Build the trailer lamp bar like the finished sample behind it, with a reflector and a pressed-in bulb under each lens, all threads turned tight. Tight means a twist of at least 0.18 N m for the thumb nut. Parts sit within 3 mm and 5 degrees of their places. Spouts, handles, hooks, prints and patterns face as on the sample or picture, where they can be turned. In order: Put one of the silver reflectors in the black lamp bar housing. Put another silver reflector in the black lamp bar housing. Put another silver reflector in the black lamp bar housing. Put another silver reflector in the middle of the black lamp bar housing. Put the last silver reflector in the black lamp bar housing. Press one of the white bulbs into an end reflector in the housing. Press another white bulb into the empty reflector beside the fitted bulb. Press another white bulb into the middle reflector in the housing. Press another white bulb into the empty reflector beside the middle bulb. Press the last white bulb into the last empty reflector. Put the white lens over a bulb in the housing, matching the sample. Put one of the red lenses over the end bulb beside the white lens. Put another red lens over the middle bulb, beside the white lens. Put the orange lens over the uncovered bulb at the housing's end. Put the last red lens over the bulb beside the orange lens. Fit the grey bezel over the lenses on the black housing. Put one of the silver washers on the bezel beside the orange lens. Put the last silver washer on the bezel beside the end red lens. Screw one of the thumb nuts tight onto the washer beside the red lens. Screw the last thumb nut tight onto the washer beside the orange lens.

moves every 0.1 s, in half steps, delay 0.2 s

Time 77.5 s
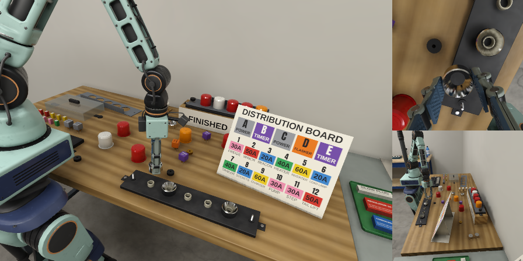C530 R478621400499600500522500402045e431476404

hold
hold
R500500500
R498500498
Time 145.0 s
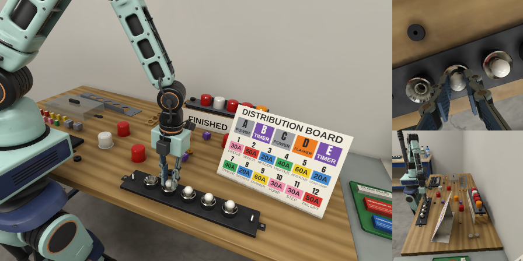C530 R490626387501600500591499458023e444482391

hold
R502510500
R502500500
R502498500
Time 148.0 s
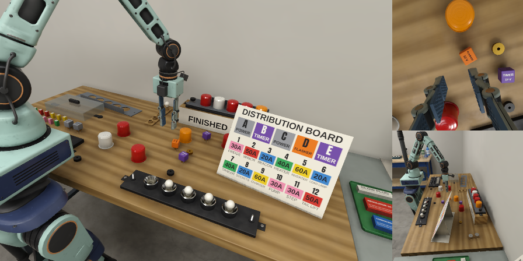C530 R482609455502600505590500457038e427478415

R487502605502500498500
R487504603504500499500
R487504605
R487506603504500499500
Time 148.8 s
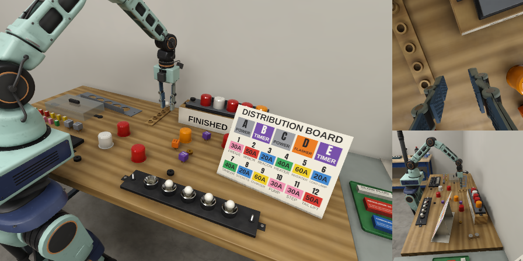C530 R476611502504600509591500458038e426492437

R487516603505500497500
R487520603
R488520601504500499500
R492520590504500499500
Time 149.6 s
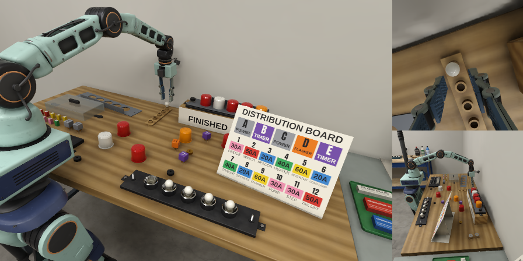C530 R471618543506599511591500458038e426524459

hold
hold
hold
hold
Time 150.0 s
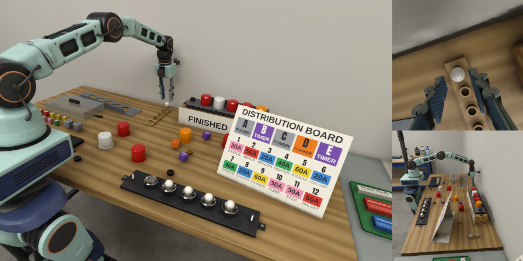C530 R470618544506599512591500458038e426528461

R502506502
R501516504
R501528504
R501532504
R501528504
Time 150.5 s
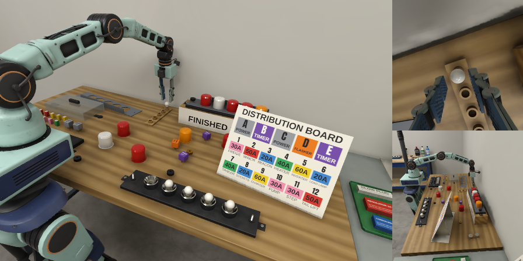C530 R471619545506599512591500458038e426530461

R502520502
R502510502
hold
hold
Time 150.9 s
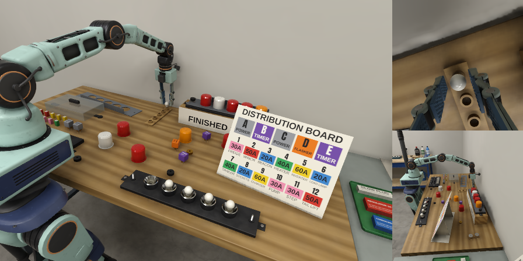C530 R471626546506599512591500458038e427535462

R500500500500500500474
hold
hold
hold
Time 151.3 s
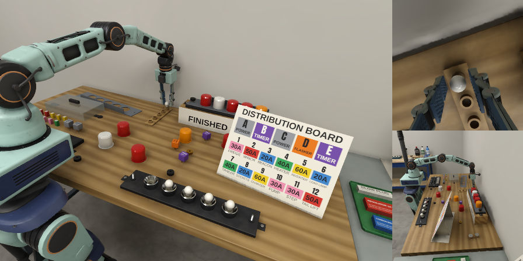C530 R471626546506599512591500458037e427535462

hold
hold
hold
hold
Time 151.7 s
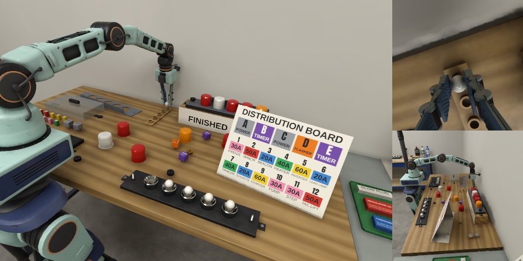C530 R471626546506599512591500458023e427535462

R500486500
R498470498
R500462486
R501466470
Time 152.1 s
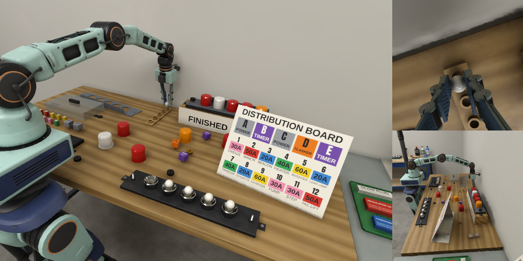C530 R471625546506599512591500458023e427535462

R501474441
R502480415
R502486397500500500500e488398451
R501492393
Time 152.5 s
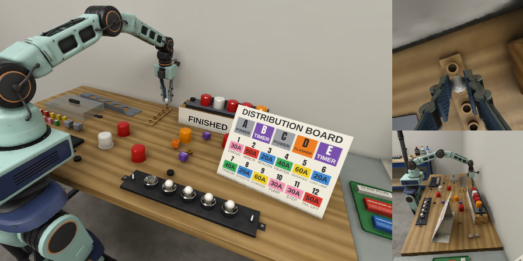C530 R471618539506599513591500458023e426520458

R502496387
R502496389
R502498389
R501498391
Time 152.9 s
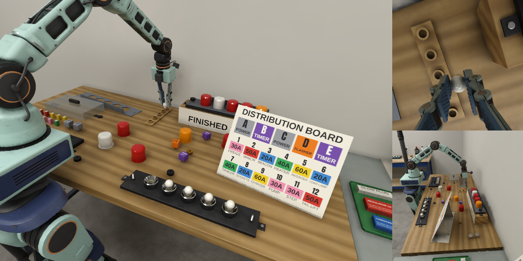C530 R472616516507599514591500458023e424500446

R503498391
R503498391
R503500393
R503500393
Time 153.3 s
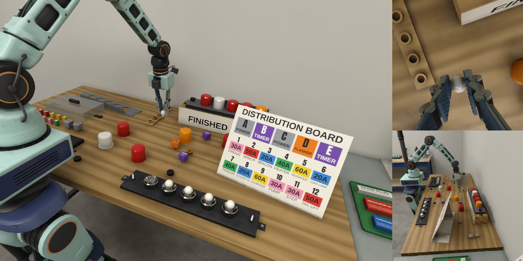C530 R473615494507599513591500458023e425487433

R501500391
R501500391
R503500393500500502500
R503500391
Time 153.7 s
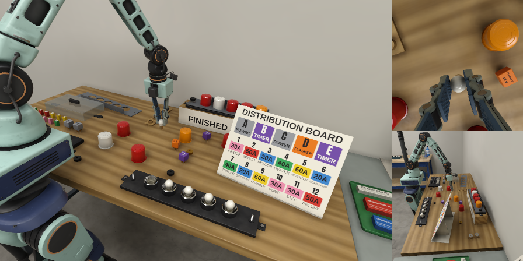C530 R473615467507599513591500458023e425480420

R503500391
R501500393
R503500393
R503500393
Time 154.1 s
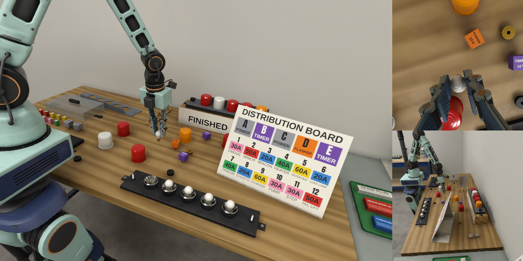C530 R474615443506599513591500458023e426474406

R503502393
R505502393
R504504399
R503506407
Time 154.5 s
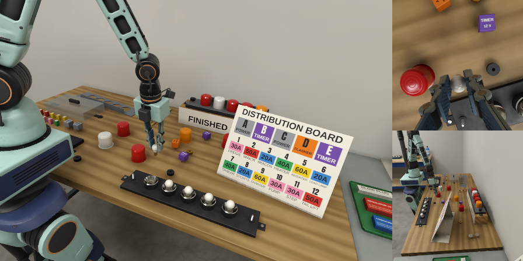C530 R475615419506599513591500458023e426472394

R501508429
R501508456
R501504480
R501502494
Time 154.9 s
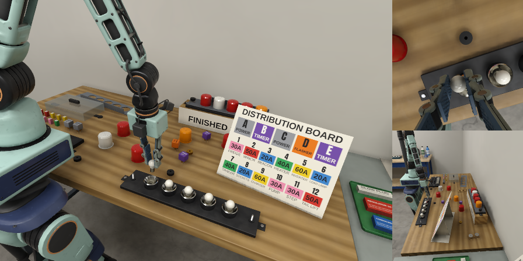C530 R475616398506599513591500458023e427471384

hold
hold
R497502491
R496508485
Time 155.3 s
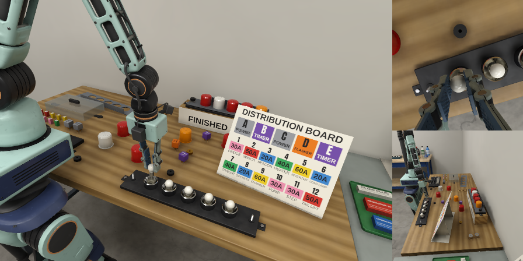C530 R475617396506599512591500458023e428471383

R498518489
R501526496
R500526500
R500522500
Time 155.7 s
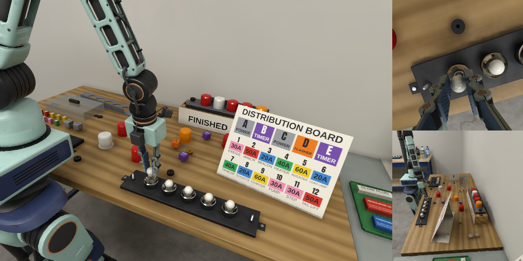C530 R475620394506599512591500458023e429472382

R500520500
R500520500
R500518500
R500518500
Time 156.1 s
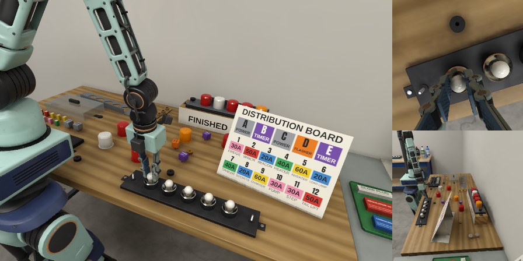C530 R475625394506599512591500458023e435475381

R500520500
hold
hold
R500508500
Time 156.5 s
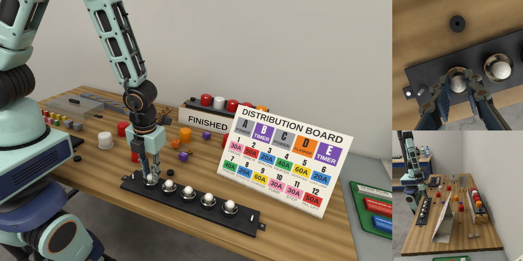C530 R475626394506599512591499458022e436476381

R500500500
R500498500
hold
hold
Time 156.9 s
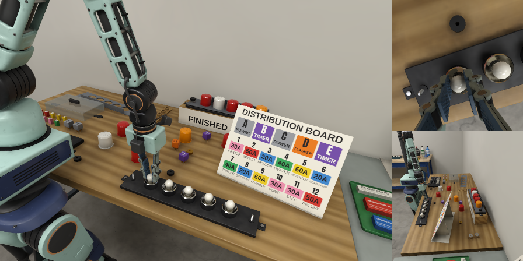C530 R475626394506599512591499458022e435476381

R502498498502500500510
hold
R500498500
hold
hold
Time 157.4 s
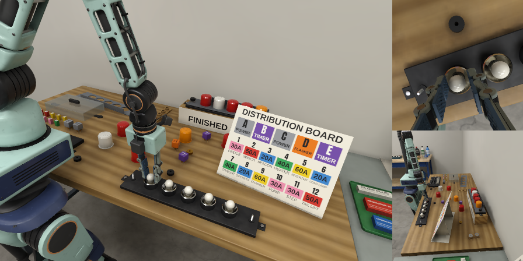C530 R475625393506599513591500458033e435476380

hold
R500488500
R500476502
R491464509498498502500
R481460517498492502537
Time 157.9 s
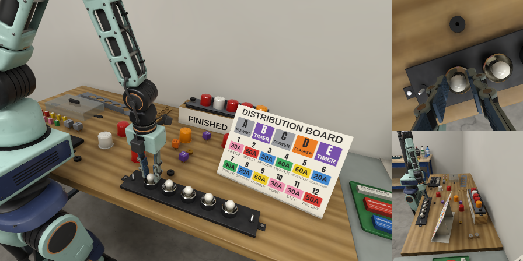C530 R475624394506599513591500458033e434475380

R462464536498484502500
R444472556498478502500
R434480568496474501500
R430488570494472501500
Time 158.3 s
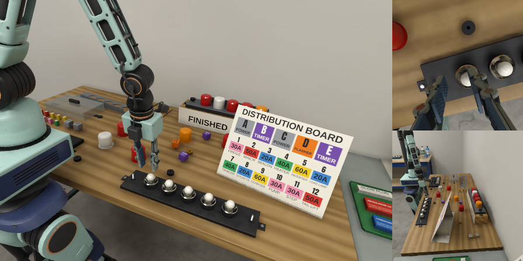C530 R471616398505599512593500463039e425470384

R430492568496472501500
R430496570496472501500
R430498570496474501500
R430500572496472501500
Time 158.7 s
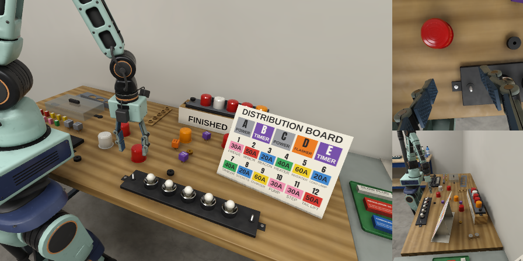C530 R455613414502600509599499484070e414467390

R432502568496472501500
R432504570496472501500
R432508570498474502500
R434510570498474502500
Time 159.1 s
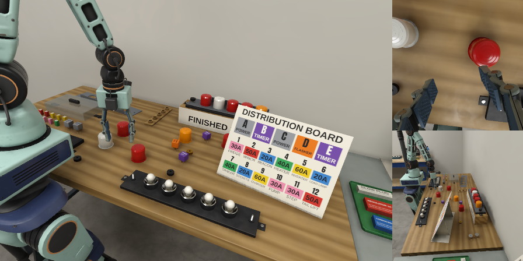C530 R440613430501600505600499505070e408466396

R437512567496474501500
R441514561496476499500
R457512544498482500500
R473508528500490502500
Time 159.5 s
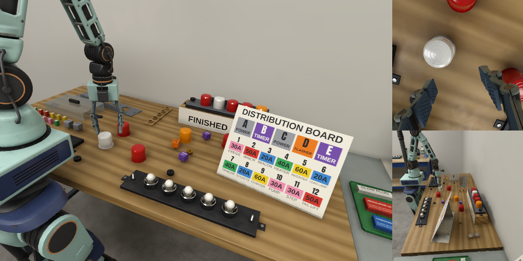C530 R425615445500600501597500525070e407468406

R488504514502496502500
hold
hold
hold
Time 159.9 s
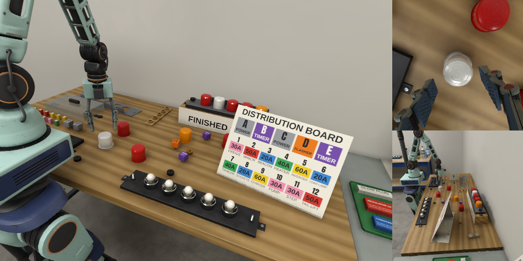C530 R418617452500600499594500534070e407470412

R502512500
R502526500
R502538500
R502544498
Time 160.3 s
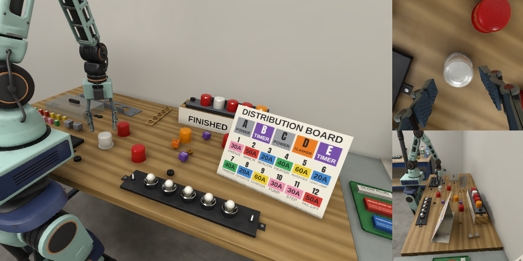C530 R418618452500600500594500534069e407470412

R500538498
R500526500
R500512500
hold
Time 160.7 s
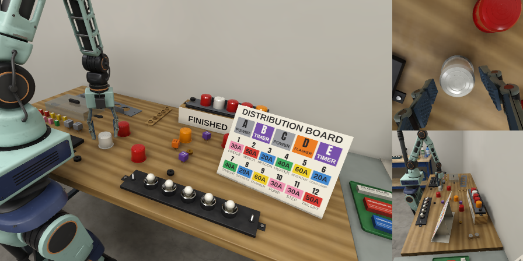C530 R418626452500600500594500534070e411474421

hold
R500500500500498500479
hold
hold
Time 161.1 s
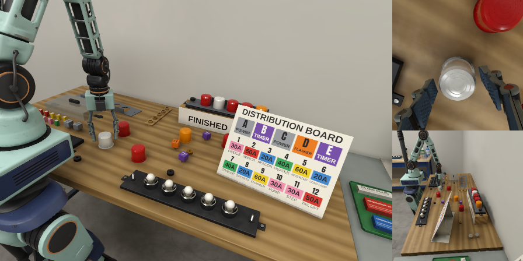C530 R418628452500600500594500534069e411475422

hold
R500500500500500500494
hold
hold
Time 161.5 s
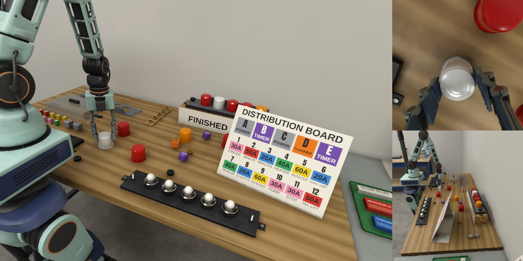C530 R418628452500600500594500534052e412475422

hold
R500486500
R502470498
R514450488
R528440476
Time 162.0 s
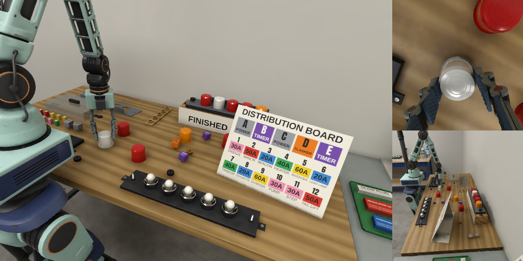C530 R418626452500600500594500535052e411475421

R549442461
R565452448
R577466439
R579478436
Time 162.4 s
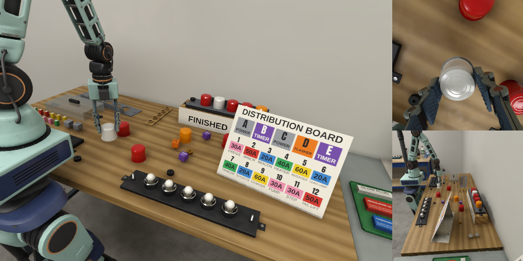C530 R425615447500600500594500535052e408468407

R579486436
R581492436
R582496434
R583498434
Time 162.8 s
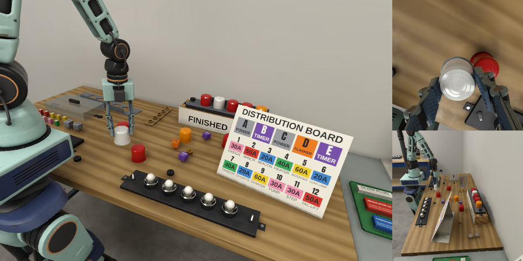C530 R444609431499600500594500534052e409466396

R583500434
R582500434500502500500
R583500434
R583500434
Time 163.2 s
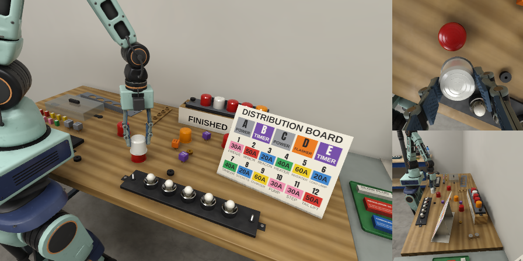C530 R462608416499600500594501534052e415467392

R577502439
R570500444
R554500456
R535500471
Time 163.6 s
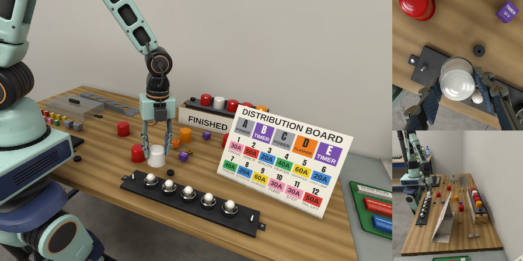C530 R480608402499600500594501534052e425470388

R516500488
hold
hold
hold
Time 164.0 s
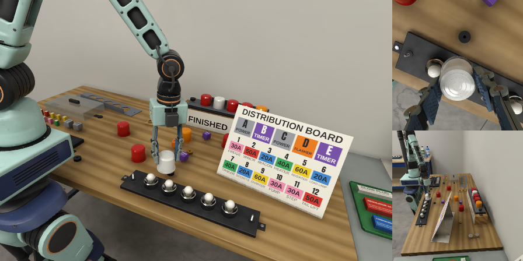C530 R487608396500600500594500534052e430473386

R504502488
R510506475
R516516462
R517526456
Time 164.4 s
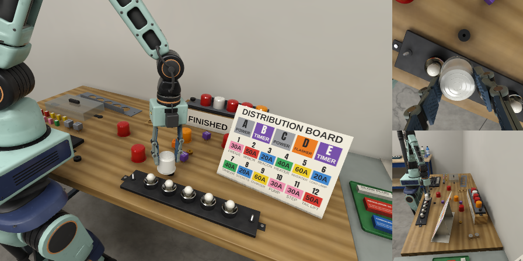C530 R487609395500600500594500534052e430473386

R511536471
R504542488
R500536498
R500528500
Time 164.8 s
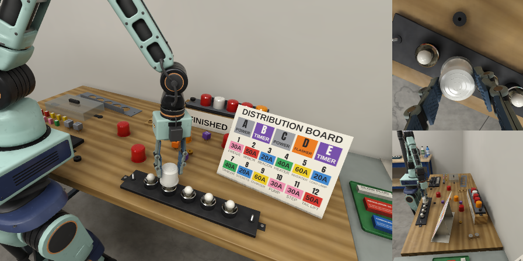C530 R490615388499600500594500534052e435476383

R500524500
R500524500
R500522500
R500518500
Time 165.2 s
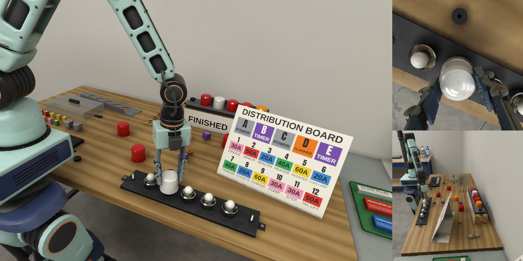C530 R490621387500600500594500534052e440479383

R500510500
hold
hold
R500502500500500500510
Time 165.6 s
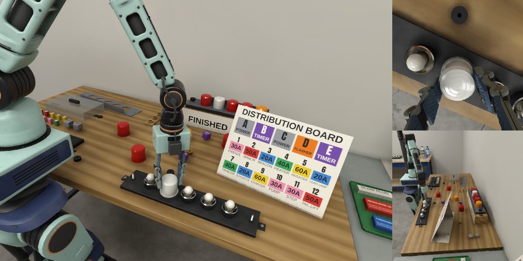C530 R490625387500600500594500534052e443481383

R500502500500500500509
hold
hold
hold
hold
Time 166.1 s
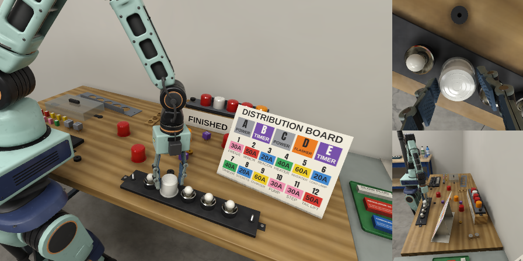C530 R490625387500600500594500534061e443481383

R500486500
R500472502
R492460511
R484456524500500500509
R468458546
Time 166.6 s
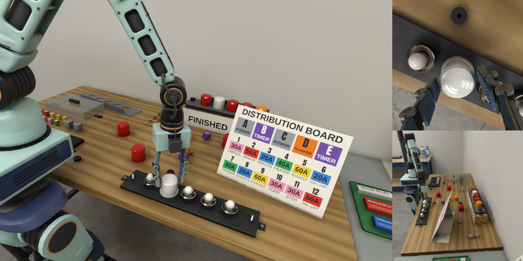C530 R490622388500600500594500534061e441479383

R453466565
R447476581
R444484584
R444490582
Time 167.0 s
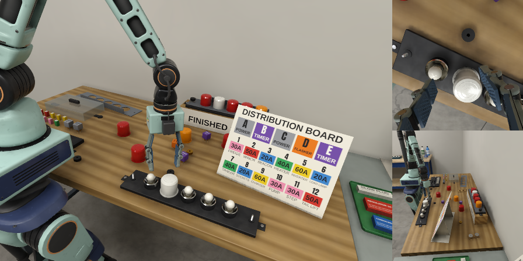C530 R483613397500600500594500534070e431473387

R442492586
R442496584
R444498584
R442498586
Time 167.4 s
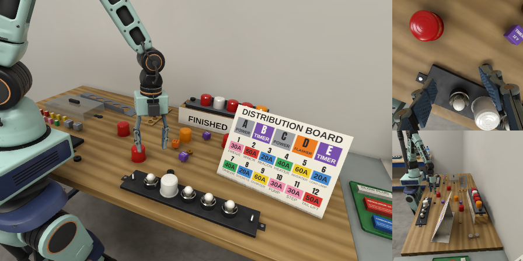C530 R471610416500600500594500534070e423470394

R442500584
R444502584
R444506586500498500500
R442508586
